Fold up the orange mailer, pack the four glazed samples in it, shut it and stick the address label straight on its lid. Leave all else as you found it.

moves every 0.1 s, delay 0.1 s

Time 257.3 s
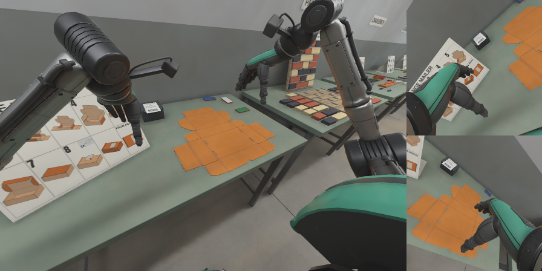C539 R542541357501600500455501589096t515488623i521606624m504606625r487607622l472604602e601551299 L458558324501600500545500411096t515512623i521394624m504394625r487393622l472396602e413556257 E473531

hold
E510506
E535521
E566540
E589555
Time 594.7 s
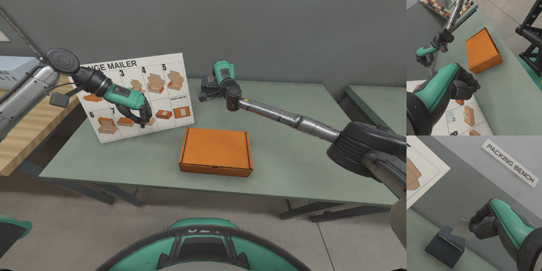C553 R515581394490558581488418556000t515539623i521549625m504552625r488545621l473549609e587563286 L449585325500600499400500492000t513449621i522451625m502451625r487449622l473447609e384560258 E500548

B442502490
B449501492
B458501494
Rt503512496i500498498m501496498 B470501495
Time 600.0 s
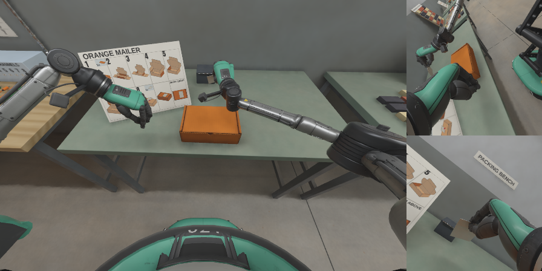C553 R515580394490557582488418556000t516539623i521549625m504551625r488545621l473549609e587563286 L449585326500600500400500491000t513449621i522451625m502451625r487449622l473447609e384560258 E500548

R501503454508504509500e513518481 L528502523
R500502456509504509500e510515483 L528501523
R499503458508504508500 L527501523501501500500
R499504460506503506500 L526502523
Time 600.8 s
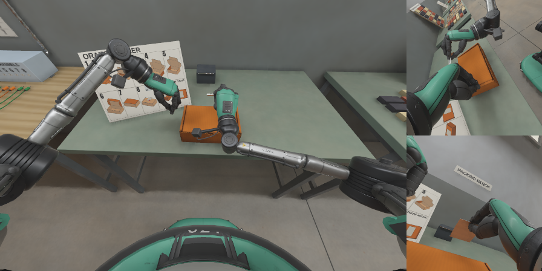C553 R514583359489538592510408539000t516539623i521549625m504551624r488545621l473549609e594575272 L472587345500600499400500494000t513449621i522451625m502451625r487449622l473447609e404565280 E500548

R499508463503502503500e503510487 L526502523
R499507465503501503500e502509488 L526501523501501500500
R499504478502501502500 L527501522
R500500492 L527501523
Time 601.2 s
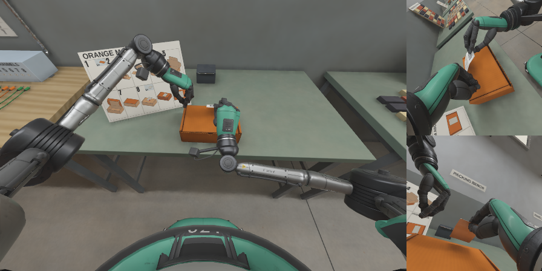C553 R514585344489534593515408535000t516539623i521549625m504551624r488545621l473549609e596579267 L484587355500600499400500496000t513449621i522451625m502451625r487449622l473447609e416563289 E500548

L526502523501501500500
L524502521
L515501513
hold
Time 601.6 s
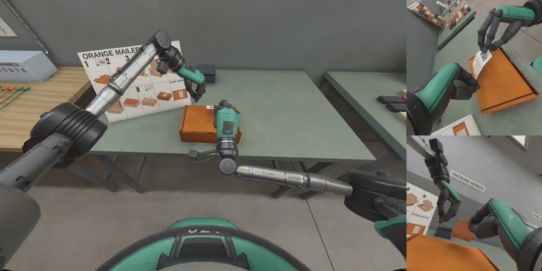C553 R514586343489533594516408535000t516539623i521549625m504551624r488545621l473549609e596580266 L494589364500600499400500497000t513449621i522451625m502451625r487449622l473447609e430558295 E500548

hold
hold
hold
hold
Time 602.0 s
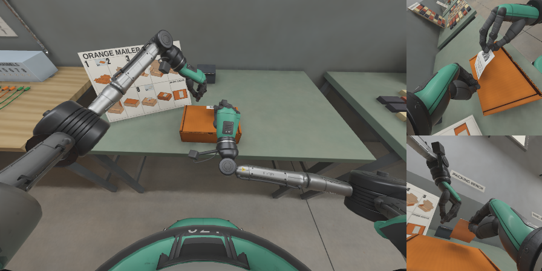C553 R514585344489533594515407535000t516539623i521549625m504551624r488545621l473549609e596580266 L495588365500600500400500497000t513449621i522451625m502451625r487449622l473447609e431557296 E500548

L501499500
hold
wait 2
R500500500
hold
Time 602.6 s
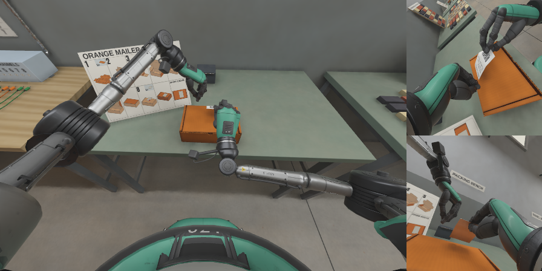C553 R514586344489533594516407535000t516539623i521549625m504551624r488545621l473549609e596580266 L495588365500600500400500497000t513449621i522451625m502451625r487449622l473447609e431557296 E500548

hold
hold
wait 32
Ri499497498m500498499
hold
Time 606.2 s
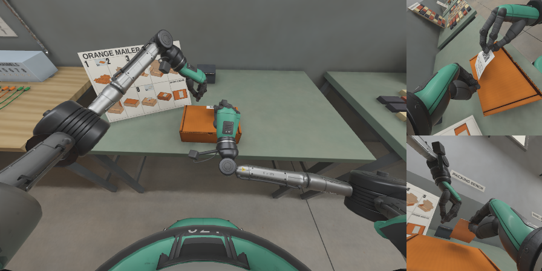C553 R514586344489533594516407535000t516539623i521549625m504551624r488545621l473549609e596580266 L495588365500600500400500497000t513449621i522451625m502451625r487449622l473447609e431557296 E500548

hold
hold
hold
hold
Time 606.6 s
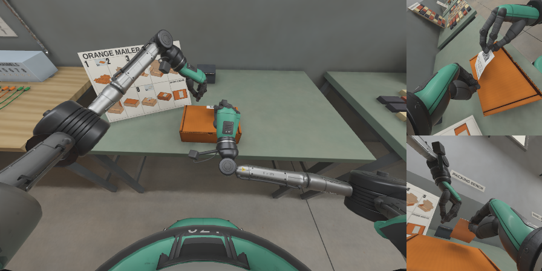C553 R514586344489533594516407535000t516539623i520549625m504551625r488545621l473549609e596580266 L495588365500600500400500497000t513449621i522451625m502451625r487449622l473447609e431557296 E500548

hold
hold
hold
hold
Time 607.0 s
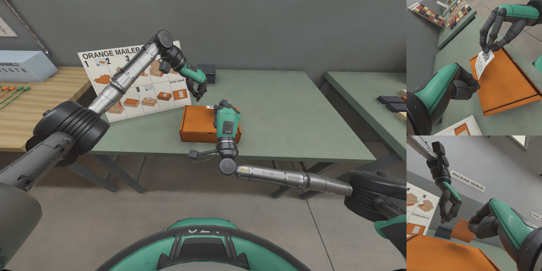C553 R514586344489533594516407535000t516539623i520549625m504551625r488545621l473549609e596580266 L495588365500600500400500497000t513449621i522451625m502451625r487449622l473447609e431557296 E500548

hold
hold
Rt501511496i500497498
hold
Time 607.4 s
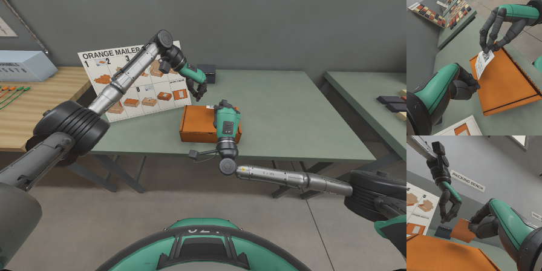C553 R514586344489533594516407535000t517539623i520549625m504551625r488545621l473549609e596580266 L495588365500600500400500497000t513449621i522451625m502451625r487449622l473447609e431557296 E500548

hold
hold
hold
hold
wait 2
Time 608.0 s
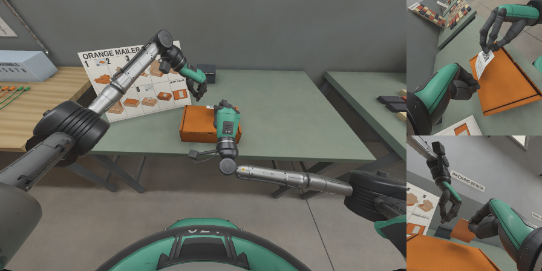C553 R514586344489533594516407535000t516539623i521549625m504551625r488545621l473549609e596580266 L495588365500600500400500497000t513449621i522451625m502451625r487449622l473447609e431557296 E500548

hold
hold
hold
hold
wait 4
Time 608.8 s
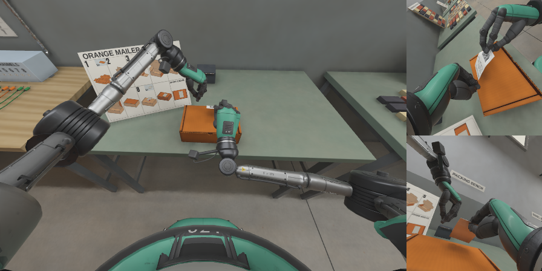C553 R514586344489533594516407535000t516539623i521549625m504551625r488545621l473549609e596580266 L495588365500600500400500497000t513449621i522451625m502451625r487449622l473447609e431557296 E500548

hold
R500506503501499498500 L509500498
R500512505501499497500 L517501497
R501513502501499497500 L520504496
R501511498502499498500 L518505496
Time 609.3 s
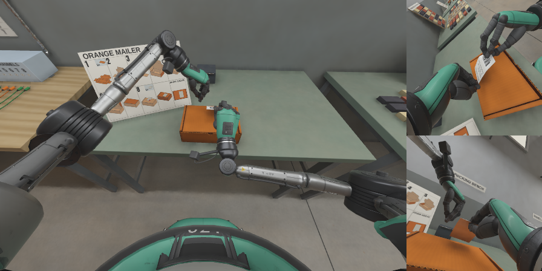C553 R514588345489533594513407534000t516539623i521549625m504551625r488545621l473549609e596580266 L499589364500600500400500497000t513449621i522451625m502451625r487449622l473447609e433557296 E500548

R500510495 L517506494500501500500
R499510494501500500500 L516507494
R499510494501500500500 L516508495
R500509495502500500500t500511496i500497498 L515509495
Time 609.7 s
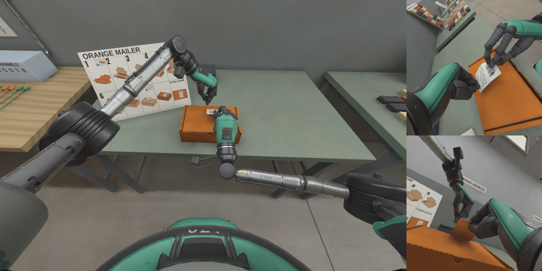C553 R514593343489531594511406532000t516539623i521549625m504551625r488545621l473549609e595581265 L506591362500600500400500498000t513449621i522451625m502451625r487449622l473447609e437559296 E500548

R500508496 L513509496
R500507497501500500500 L512509496
R500508498502500500500 L511510496
R500507498 L509510497
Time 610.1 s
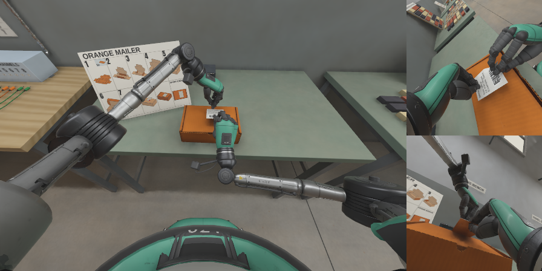C553 R514596341489529595511405530000t516539623i521549625m504551625r488545621l473549609e594583264 L512595360500600500400500498000t513449621i522451625m502451625r487449622l473447609e440560296 E500548

R499504499 L505506498
hold
hold
hold
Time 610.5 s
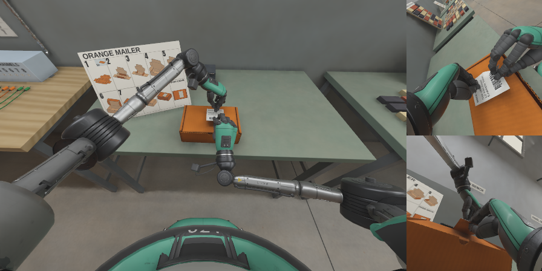C553 R513598341489528595511405529000t516539623i521549625m504551625r488545621l473549609e593584264 L514598359500600500400500497000t513449621i522451625m502451625r487449622l473447609e441562295 E500548

hold
hold
hold
hold
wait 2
